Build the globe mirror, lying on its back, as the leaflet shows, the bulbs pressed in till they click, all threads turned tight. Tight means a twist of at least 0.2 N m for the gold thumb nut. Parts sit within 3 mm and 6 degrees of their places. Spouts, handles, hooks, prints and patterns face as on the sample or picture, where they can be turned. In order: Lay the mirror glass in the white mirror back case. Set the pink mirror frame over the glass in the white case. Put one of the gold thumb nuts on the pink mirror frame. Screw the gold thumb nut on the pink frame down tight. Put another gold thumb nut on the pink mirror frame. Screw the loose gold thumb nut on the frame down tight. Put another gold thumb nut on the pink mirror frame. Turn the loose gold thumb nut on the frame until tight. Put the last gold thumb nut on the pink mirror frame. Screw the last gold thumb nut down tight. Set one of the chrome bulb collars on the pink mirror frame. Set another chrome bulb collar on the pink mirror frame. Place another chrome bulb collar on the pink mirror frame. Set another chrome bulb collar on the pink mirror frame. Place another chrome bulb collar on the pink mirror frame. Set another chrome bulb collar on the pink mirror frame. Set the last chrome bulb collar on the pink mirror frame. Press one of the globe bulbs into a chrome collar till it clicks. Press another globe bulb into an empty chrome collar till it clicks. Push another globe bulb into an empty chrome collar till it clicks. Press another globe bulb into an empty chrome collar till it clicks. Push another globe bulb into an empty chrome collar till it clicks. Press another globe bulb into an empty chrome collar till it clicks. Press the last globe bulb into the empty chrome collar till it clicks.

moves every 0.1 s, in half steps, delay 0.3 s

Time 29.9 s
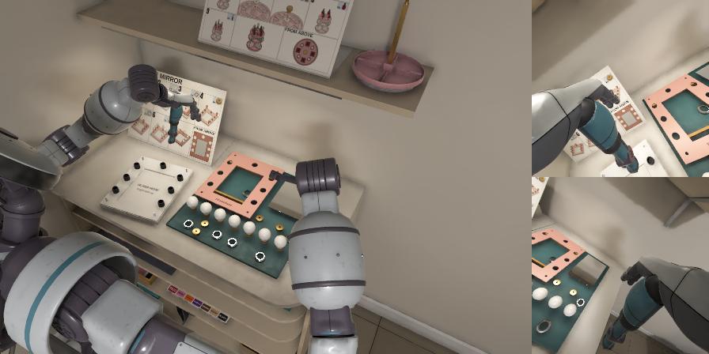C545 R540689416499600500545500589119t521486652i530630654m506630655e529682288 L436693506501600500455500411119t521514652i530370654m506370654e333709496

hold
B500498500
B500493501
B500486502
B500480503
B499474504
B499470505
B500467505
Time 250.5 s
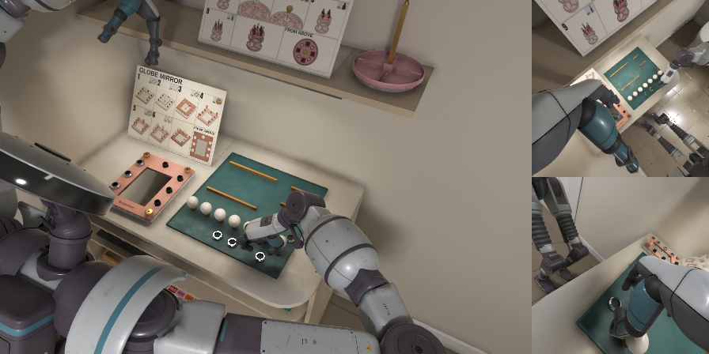C545 R503743415500600500402500521025t524527633i525590635m508554592e570677311 L419605470472574439445435447119t521514652i530370654m506370654e324605463

R499522502
R498518500t500502500i500499500
R500512500t500505500i500495500
R500506500t500508500i501492500
Rt500510500i501490500
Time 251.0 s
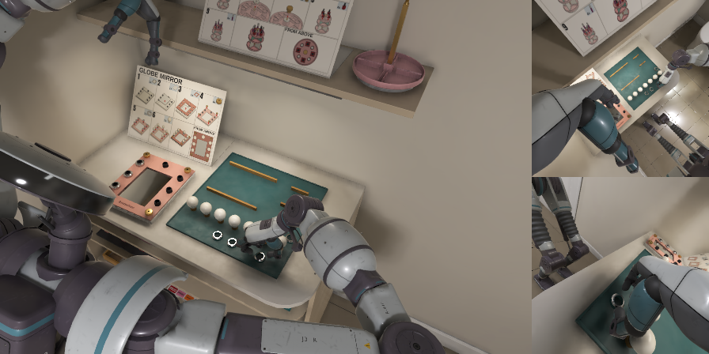C545 R503749416500600500402500521025t524527633i525590635m508554592e570679312 L419605470472574439445435447119t521514652i530370654m506370654e324605463

Rt500508500i500496500
R500502500t500502500i500500501
Rt500496499i500498499
Rt501497498i501495498m500500496
Ri501497499
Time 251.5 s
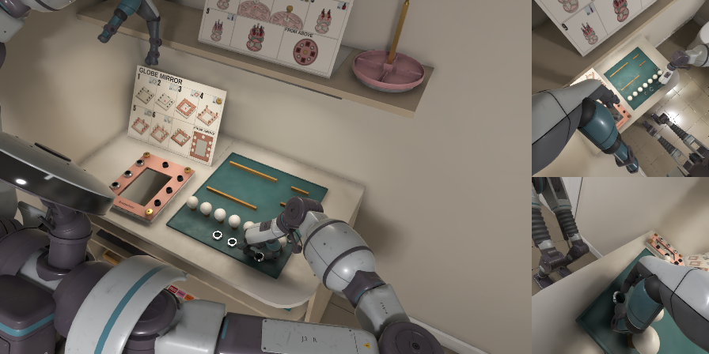C545 R503750416500600500402500521013t524534634i526582635m508554592e570679312 L419605470472574439445435447119t521514652i530370654m506370654e324605463

Rt500502499i500496499m500500496
Rt500504499m500500496
R500498500t500504499i501496499m500500496
R500492500t500504499i501495499m500500496
R500484500t500504498i501494498m500500496
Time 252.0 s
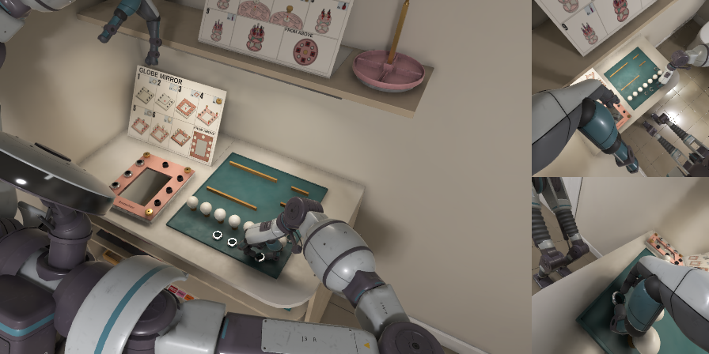C545 R503751416500600500402500521015t525532633i526580634m508554588e570679313 L419605470472574439445435447119t521514652i530370654m506370654e324605463

R498468500m500500496
R495452503
R484442517m500501497e503482520
R469442533
R450450554500500498500
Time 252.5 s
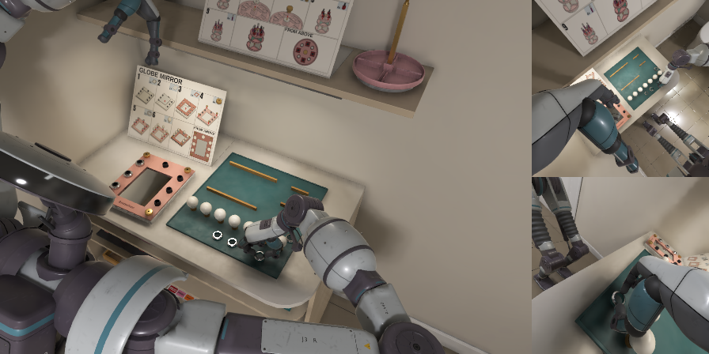C545 R503747416500600500402500521014t525533634i526580635m509555582e570678312 L419605470472574439445435447119t521514652i530370654m506370654e324605463

R437462568
R431474576e496502604
R429480576e490500606
R427486577e483502610
R427490579e479500609
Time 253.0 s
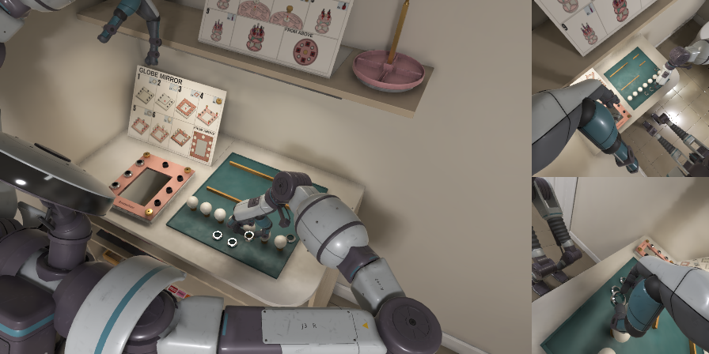C545 R492733427501600500402501521014t525533634i526580635m509556579e570676327 L419605470472574439445435447119t521514652i530370654m506370654e324605463

R427492577e473504604
R427494577e468502601
R427496577e464498600
R427498577e459500597
R427498579e454502594
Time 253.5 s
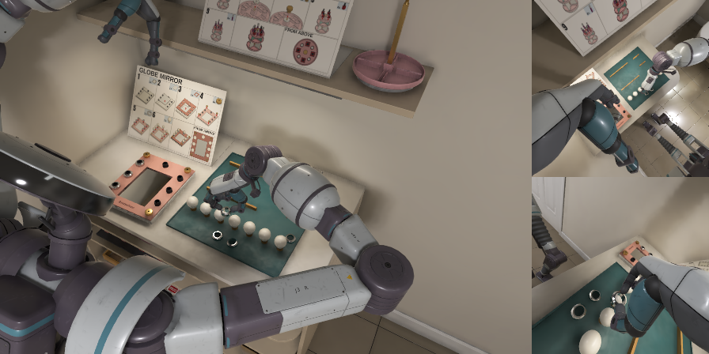C545 R475729446501600499402501521014t525533633i526580635m509556579e565677357 L419605470472574439445435447119t521514652i530370654m506370654e324605463

R427498579e449502592
R427502577e446502588
R427502577e441500585
R427504577e440502580
R427502579e434500579
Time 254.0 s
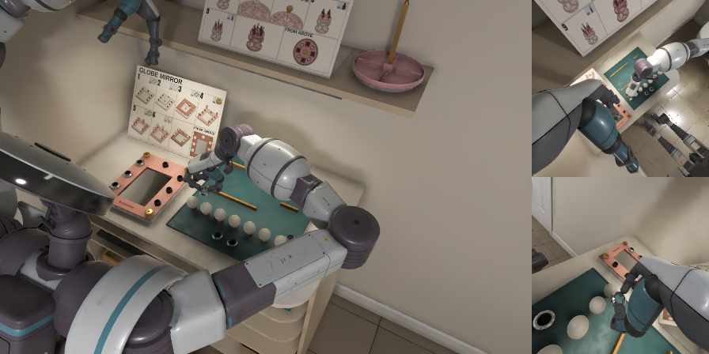C545 R453728469501600499402501521014t525533633i526580635m509556579e553676384 L419605470472574439445435447119t521514652i530370654m506370654e324605463

R427506579e431502576
R427506579e426504573
R427510579e421506570
R429512578e419506564
R434518573e423508555
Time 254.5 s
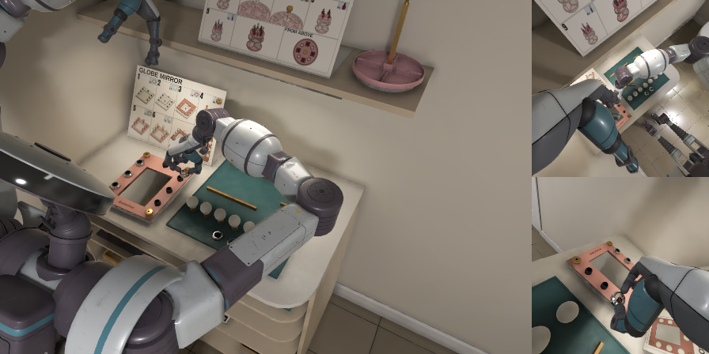C545 R433729490501600499402501521014t525533633i526580635m509556579e535676407 L419605470472574439445435447119t521514652i530370654m506370654e324605463

R440522565502500501500e428510548
R453528551t498503498i501493497
R467532540
R481532523
R492526510
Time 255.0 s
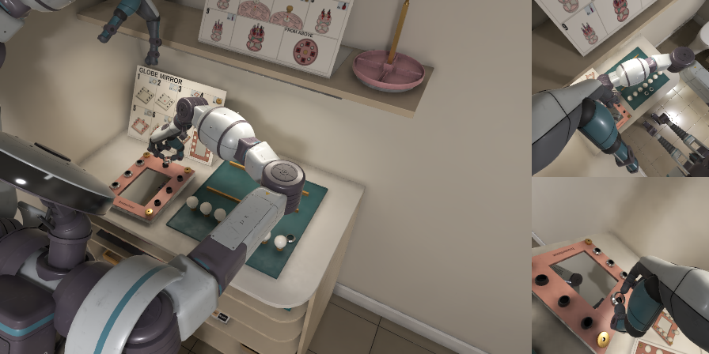C545 R414733510500600499402501521014t525533633i526580635m509556579e513678424 L419605470472574439445435447119t521514652i530370654m506370654e324605463

R501514504
hold
hold
hold
R500506500
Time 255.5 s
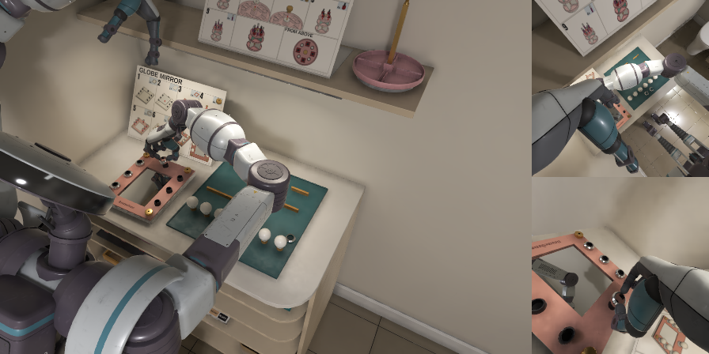C545 R409739516500600500402500521014t524533634i526580635m509556579e506683428 L419605470472574439445435447119t521514652i530370654m506370654e324605463

R502508501
R502510501
R500512500
R500516500
R500516500
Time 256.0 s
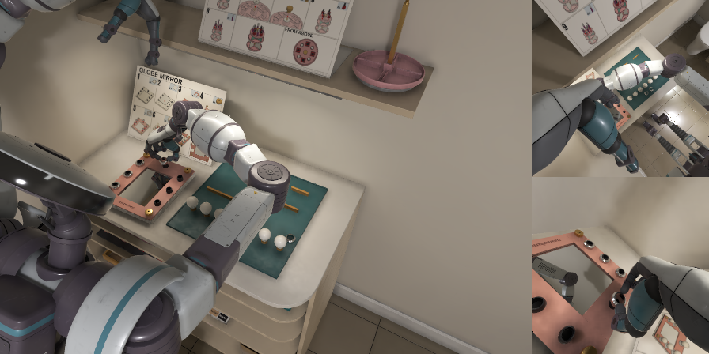C545 R409740516500600500402500521014t524533634i526580635m509556579e506683428 L419605470472574439445435447119t521514652i530370654m506370654e324605463

R500514500
R500514500t500502499i501495498e500500500
R498512500t500501499i500498499
R498508500t500499500i500501500
hold
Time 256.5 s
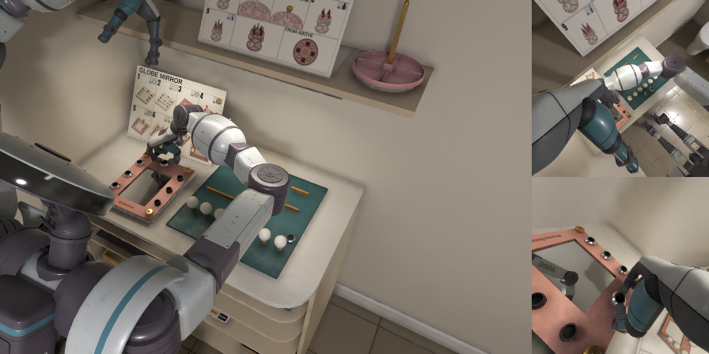C545 R410744516500600500402500521014t524533634i526580635m509556579e506685427 L419605470472574439445435447119t521514652i530370654m506370654e324605463

Rt500499500i500502500
Rt500498500i500502500
R500498500t500496500i499504500
R500486500t500494500i499507500m500499505
R501472498i499507500m500500507
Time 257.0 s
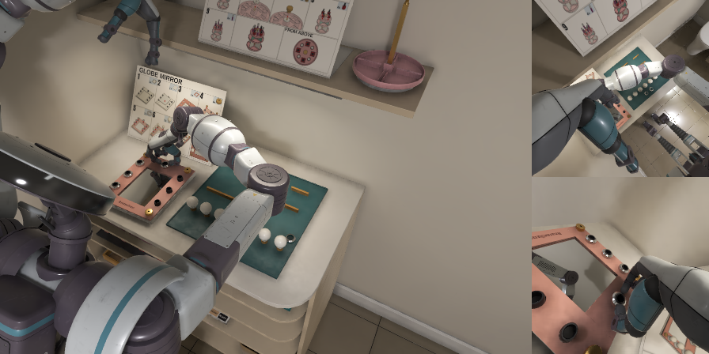C545 R409746516500600500402500521016t524532634i526582635m509556579e506686427 L419605470472574439445435447119t521514652i530370654m506370654e324605463

R506458490500498500500t500498500m500500507
R515448480m500500507
R533450459500496500500m500499506e549470475
R549458436m500499505e572474459
R560470420498496500500m500500503e582480448
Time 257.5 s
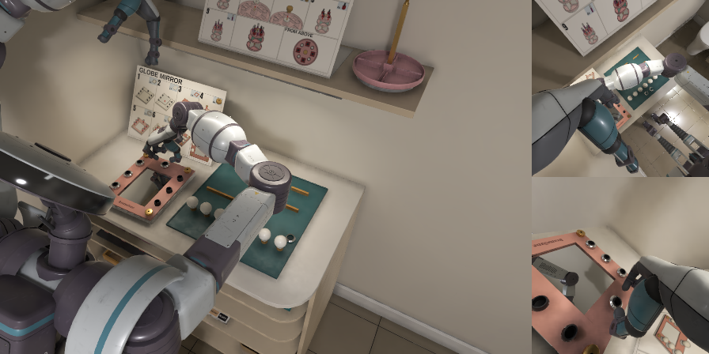C545 R410739515500600500402500520026t524526634i525590635m509555586e507683427 L419605470472574439445435447119t521514652i530370654m506370654e324605463

R564482411498496500500
R565488409498496500500
R567492408e580500428
R567496408498496500500e574496427
R565500409e569498424
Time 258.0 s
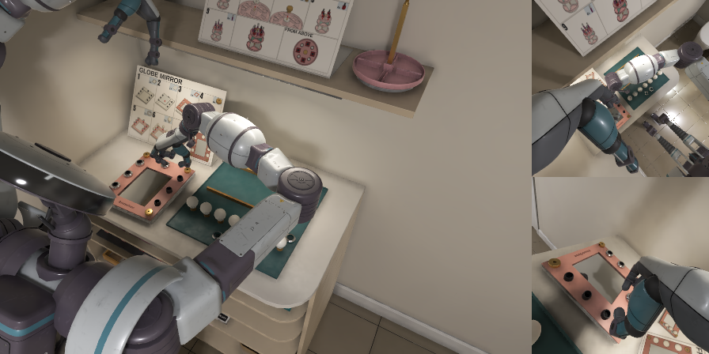C545 R424730496500600501401500517026t524526634i525590635m509554593e526677415 L419605470472574439445435447119t521514652i530370654m506370654e324605463

R565502409498496499500e568500418
R568502410498496499500e563504416
R568506410496496501500e558506413
R565508409496496501500e557504407
R565512409498496500500e550506405
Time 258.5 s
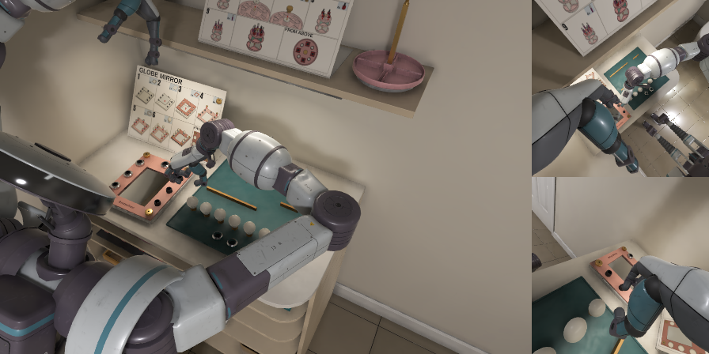C545 R442729471501600502401500514026t524526634i525590635m509555593e546677394 L419605470472574439445435447119t521514652i530370654m506370654e324605463

R564516411498496500500e547506401
R561524416498496499500
R555534426498496499500
R540540446
R526546464498496500500
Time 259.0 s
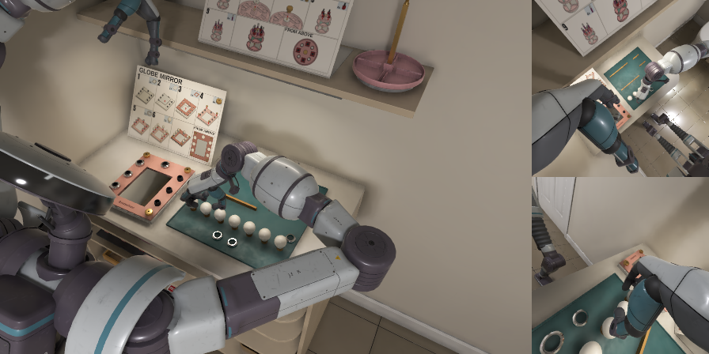C545 R457731449500600501401500511026t524526634i525590635m509555593e561678369 L419605470472574439445435447119t521514652i530370654m506370654e324605463

R514542482
R507530494498498499500e501504496
R502516500498498499500
hold
hold
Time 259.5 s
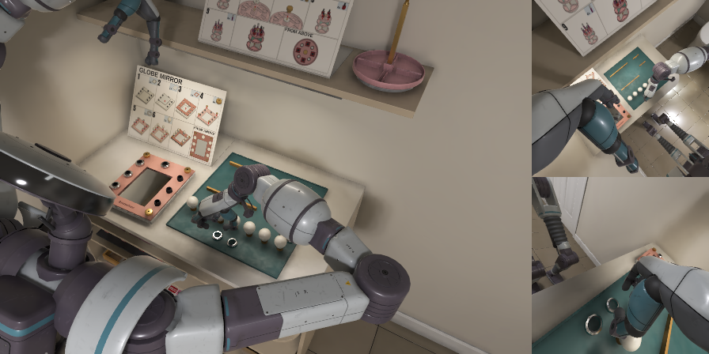C545 R467742436500600501400500508026t524526634i525590635m509555593e566683353 L419605470472574439445435447119t521514652i530370654m506370654e324605463

hold
R500506500
R498514500
R498522500500500502500
R500524500
R500522500
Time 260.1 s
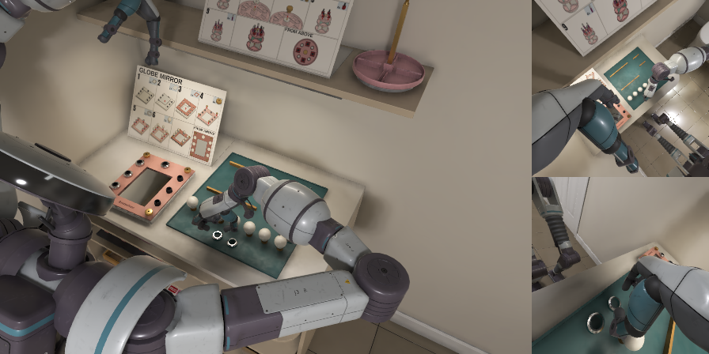C545 R467744436500600500400500507026t524526634i525590635m509555593e566683353 L419605470472574439445435447119t521514652i530370654m506370654e324605463

R500516500t500502500i500498500
R500510502t501506500i501494500
R500506502t500509500i501491500
R500504500t500511500i501490500
Ri501495500
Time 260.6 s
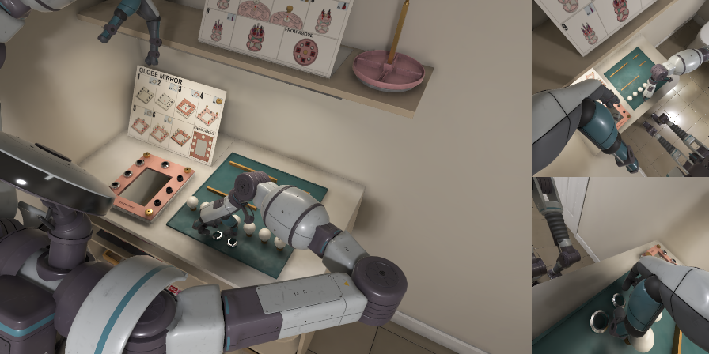C545 R467750436500600500400500507025t524526634i525590635m509555593e565686353 L419605470472574439445435447119t521514652i530370654m506370654e324605463

Rt500498499i500499499
Rt501496498i501497498m500500499
Rt501499497i501495497m500499496
Rt501503498i501493498
Rm500500496
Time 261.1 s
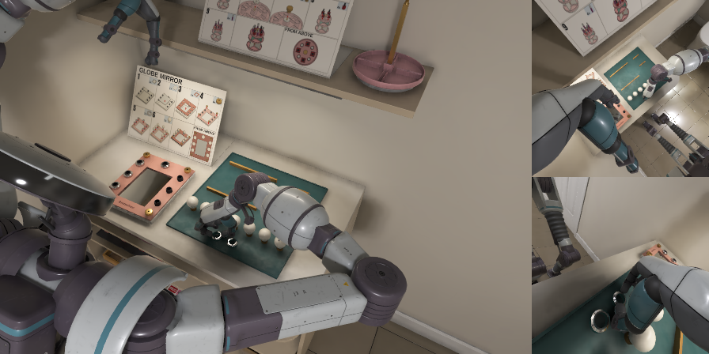C545 R467750436500600500400500507013t524534635i526582636m509555593e565686353 L419605470472574439445435447119t521514652i530370654m506370654e324605463

Ri501495499m500500496
Rt499500499i500497499m500500496
R500492500m500500496
R500482500
R498468500m500501499
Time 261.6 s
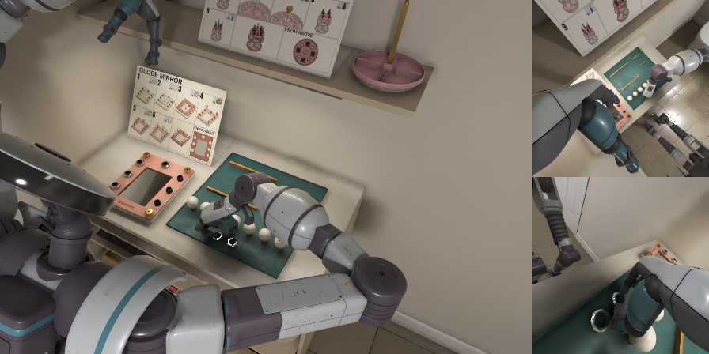C545 R467750436500600500400500507014t525533634i526580635m509554587e565686353 L419605470472574439445435447119t521514652i530370654m506370654e324605463

R497454503e501476506
R491440513e499468519
R482434527
R466442552
R453454572
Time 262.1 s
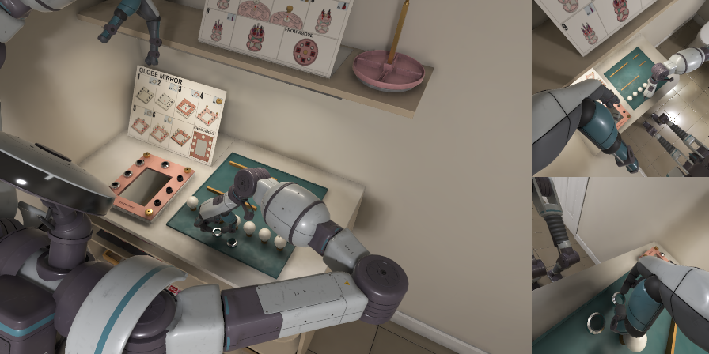C545 R467744436500600500400500507015t524532633i526580635m509555583e566683353 L419605470472574439445435447119t521514652i530370654m506370654e324605463

R445472582t500501499e460486599
R444482587e457488596
R442488587t500502500i501497499e452494593
R441494585i501496499m500500499e447502590
R442498587t500503499i501495498m500500497e445500584
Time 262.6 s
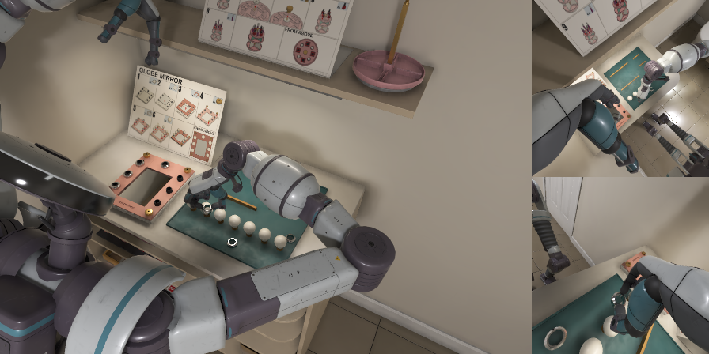C545 R457730451500600500400500507015t524532633i526580635m509555584e560678372 L419605470472574439445435447119t521514652i530370654m506370654e324605463

R442502587e439500584
R442506587t500504498i501494498m500501497e438502578
R443510585e436506572
R448518579i501494497e436508566
R453524574m500500499
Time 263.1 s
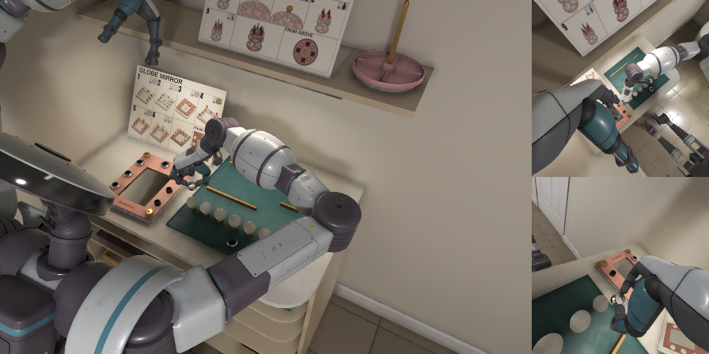C545 R443728472500600499400500507015t524532634i526580635m509555582e545678396 L419605470472574439445435447119t521514652i530370654m506370654e324605463

R463532557
R475538539
R489536519
R498528507
R500516502t500502498i501494498
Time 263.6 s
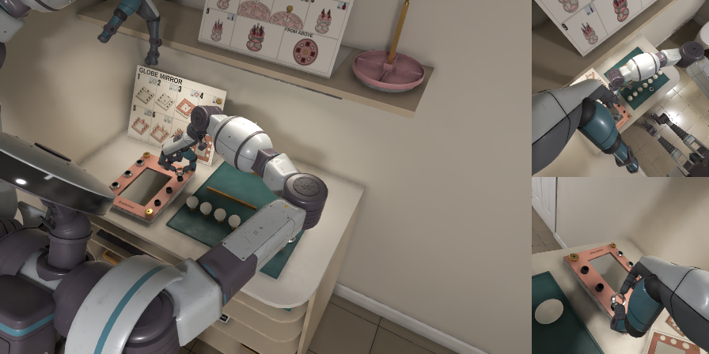C545 R428733495500600499400500507015t525533634i526580635m509556579e528680413 L419605470472574439445435447119t521514652i530370654m506370654e324605463

Rt499501498i500496498
R500500500t499500499m500500502
Rm500499503
Ri501497499m500499504
R500504502t500501499
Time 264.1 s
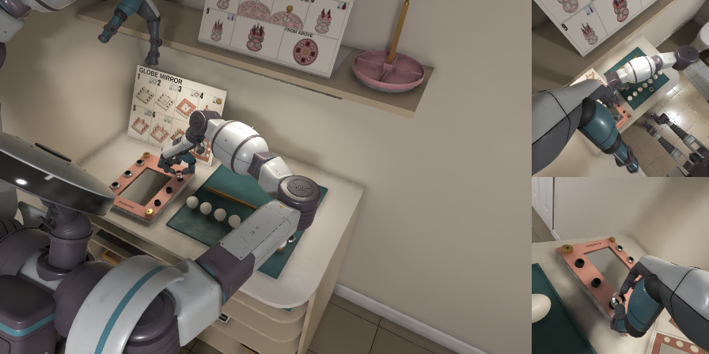C545 R426739497500600500400500507015t524533634i526580635m509556579e525684415 L419605470472574439445435447119t521514652i530370654m506370654e324605463

R500506502
R500510502e499496502
R500512500500500498500
R500514500
R500516500
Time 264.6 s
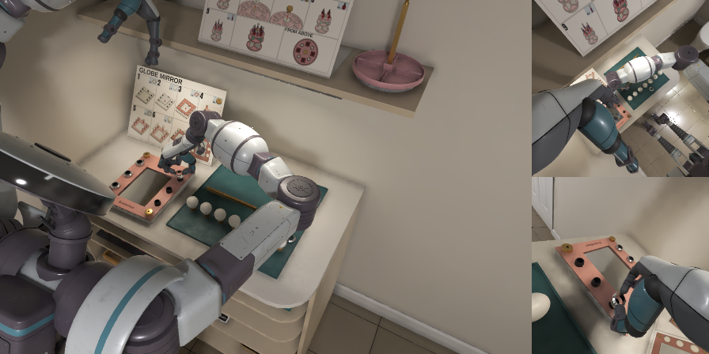C545 R426740498500600500400500507015t524532634i526579635m509555583e525685415 L419605470472574439445435447119t521514652i530370654m506370654e324605463

R500516500
R500514500i500498499
R500510500t500501500i500499500
R498508500t500499500i500501500
hold
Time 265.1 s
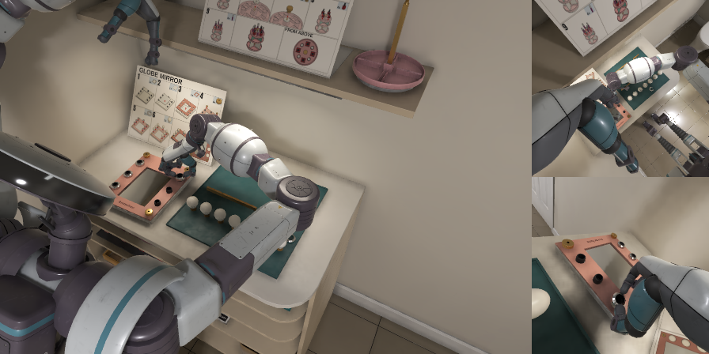C545 R426744498501600500400501507015t524532634i527579635m509555583e525685415 L419605470472574439445435447119t521514652i530370654m506370654e324605463

R500502500t500498500i500501500
Rt500496500i499507500m500500504
R500498500t500494500i499509500m500500507
R500488498t500496500m500500507
R501474498t500499500m500500505
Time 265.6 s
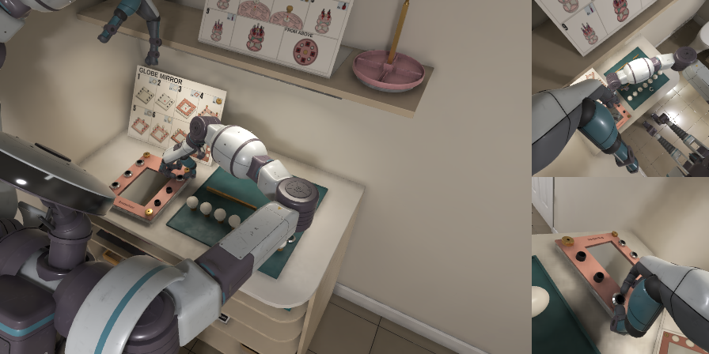C545 R426746498501600500400501507016t524531634i526580635m509555583e524686415 L419605470472574439445435447119t521514652i530370654m506370654e324605463

R509462487i499501500m500500503
R522458472500502500500e531474477
R541464452m500500501e550476460
R553474435e564484442
R562486422e571492430
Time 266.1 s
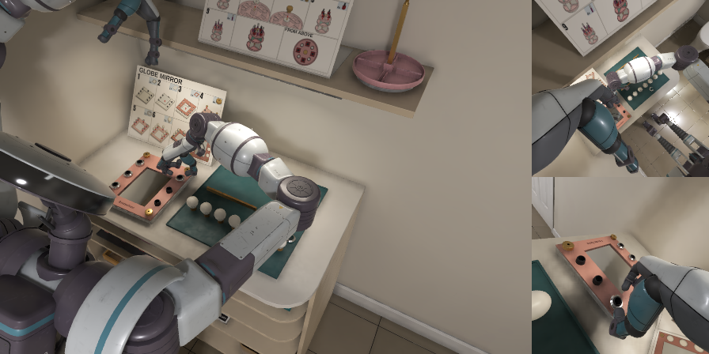C545 R427741497500600500400500507025t524526634i525589635m509554592e526684414 L419605470472574439445435447119t521514652i530370654m506370654e324605463

R565490417498502500500e569494424
R567494415e569498416
R567496417498502500500e564498413
R567500415e559498410
R567500415e558498404
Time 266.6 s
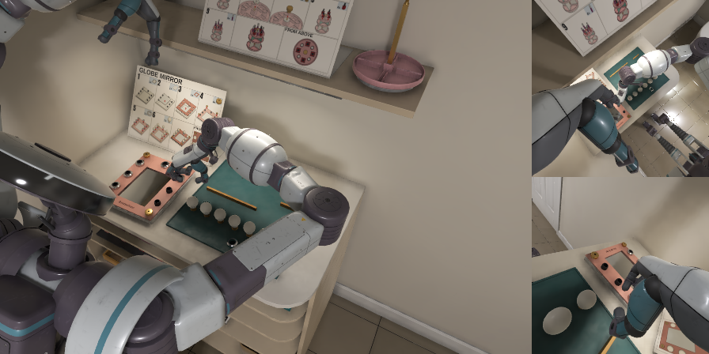C545 R441734479501600501400500509025t524526634i525589635m509554593e543680398 L419605470472574439445435447119t521514652i530370654m506370654e324605463

R567502417498502500500e552496404
R567504417
R565506415
R565510415
R562514422498502500500e528498400
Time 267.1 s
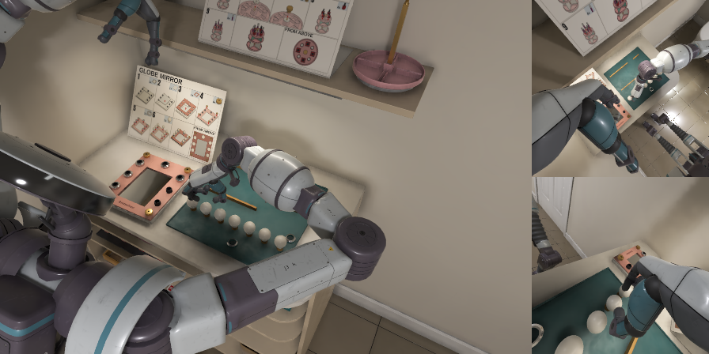C545 R459734456500600501401500511025t524526634i525589635m509554593e559679373 L419605470472574439445435447119t521514652i530370654m506370654e324605463

R556518430e523496405
R545524443e515500424
R533532459498500499500e509502448
R519530479498502499500
R508524492
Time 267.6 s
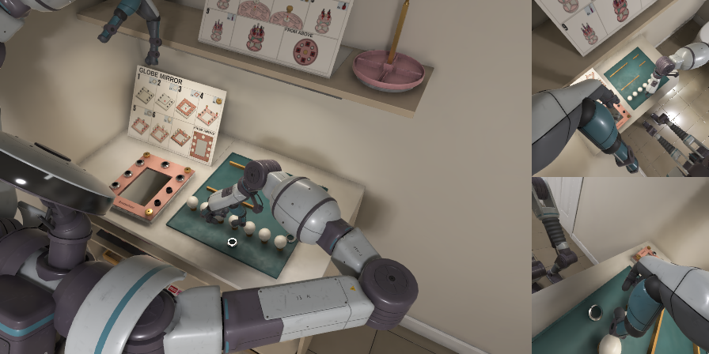C545 R475736435500600501401500512025t524526634i525589635m509554593e568679345 L419605470472574439445435447119t521514652i530370654m506370654e324605463

R503516497
hold
hold
hold
R499506502
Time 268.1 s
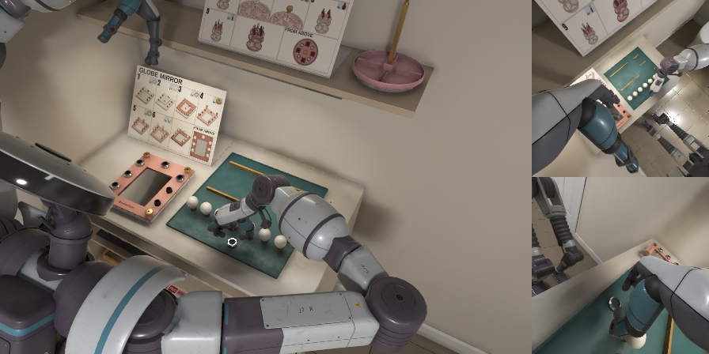C545 R480743428500600500401500513025t524526634i525589635m509554593e569681337 L419605470472574439445435447119t521514652i530370654m506370654e324605463

R497516505
R495522505
R497524503
R498522500502500500500
R500518500t500502500i500498500
R500512500t500506500i501495500
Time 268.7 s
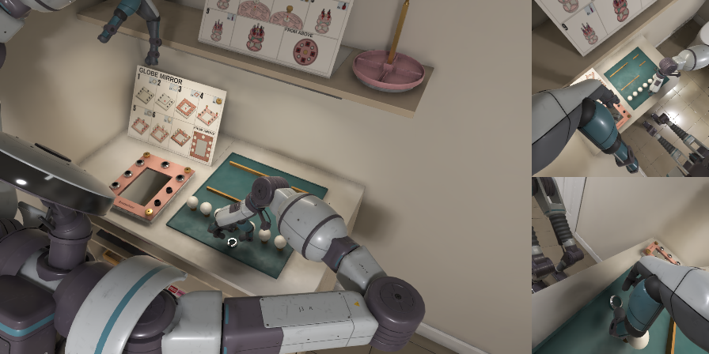C545 R480746429500600500401500513025t524526634i525589635m509554593e569682338 L419605470472574439445435447119t521514652i530370654m506370654e324605463

Rt500509500i501491500
R500502502t500511500i501490500
Ri500495500
R500502500t500496499i500499499
Rt501497498i501497498m500500499
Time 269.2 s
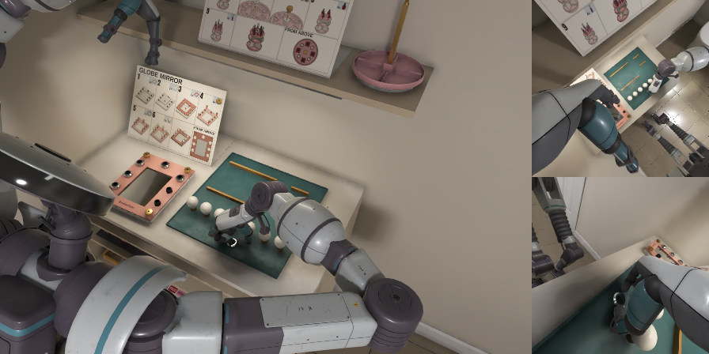C545 R480750429501600500401500513018t524531634i526584635m509554593e569684338 L419605470472574439445435447119t521514652i530370654m506370654e324605463

Rt501499497i501495497m500499496
Rt500502499i500495499
Rt500504499i500496499m500500496
Rt500505499i501495499m500500496
R500500500i501494498m500500496
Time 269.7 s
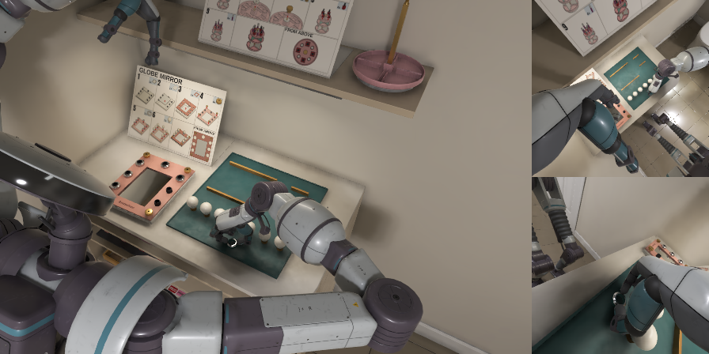C545 R480751429501600500401500513015t524531633i526580634m509554591e569684338 L419605470472574439445435447119t521514652i530370654m506370654e324605463

R500492500t500504498m500500496
R498484500m500500496
R491470498
R481460497m500500497e500484508
R456462499e497484528
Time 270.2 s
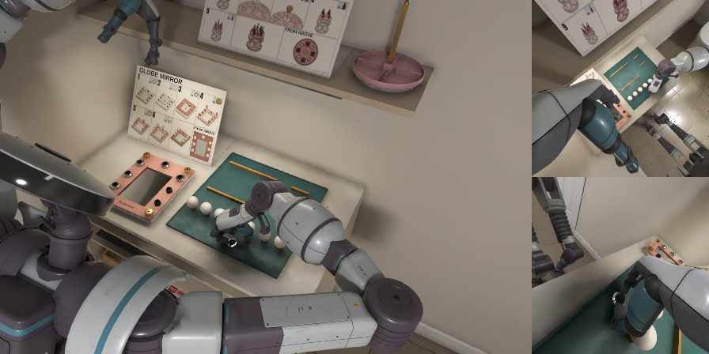C545 R480750429501600500401500513014t524533634i526580635m509554584e569684338 L419605470472574439445435447119t521514652i530370654m506370654e324605463

R429472504m500501498e493490551
R409482515e485500576
R400484528m500502498e478504592
R398486539e469504605
R402488546e463502607
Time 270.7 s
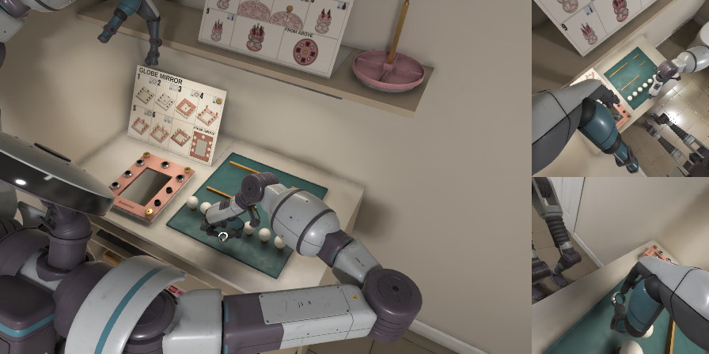C545 R471741429501600501401501513014t524533634i526580636m509554580e568681344 L419605470472574439445435447119t521514652i530370654m506370654e324605463

R407490557e456502609
R413492564e449504606
R420492572e445502601
R425492579e443502593
R434494587e440500588
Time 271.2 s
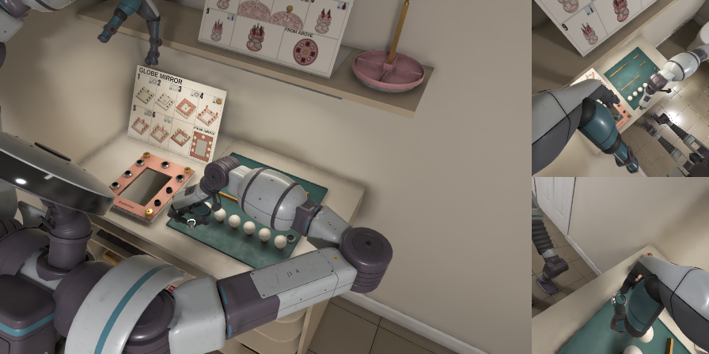C545 R444738440501600500401501513015t524533634i526580636m509556578e559681372 L419605470472574439445435447119t521514652i530370654m506370654e324605463

R441496592e440502580
R454500593e443504568
R465504588e449506557
R481506577e459508542
R489510563e467508531
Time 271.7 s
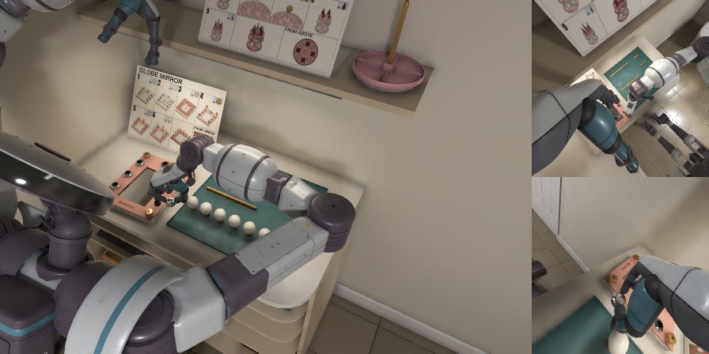C545 R424736462501600500401501513015t524533634i526580636m509556578e542681398 L419605470472574439445435447119t521514652i530370654m506370654e324605463

R497514544e480508518
R501514527e488510509
R503510512e498506500
Re503502497
hold
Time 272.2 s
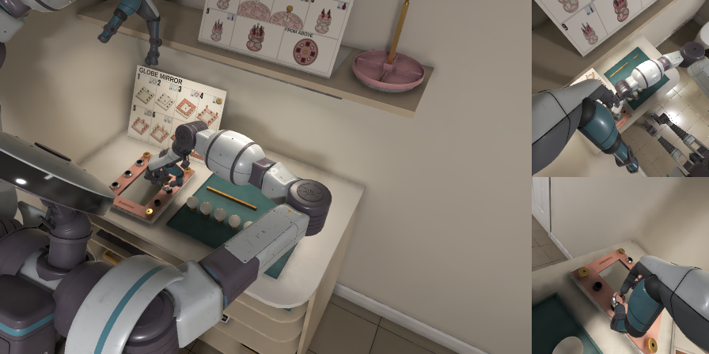C545 R419738481501600500401501513015t524533634i526580636m509556578e531683410 L419605470472574439445435447119t521514652i530370654m506370654e324605463

hold
R500504502500500502500
R502510501
R502514501
R500516502
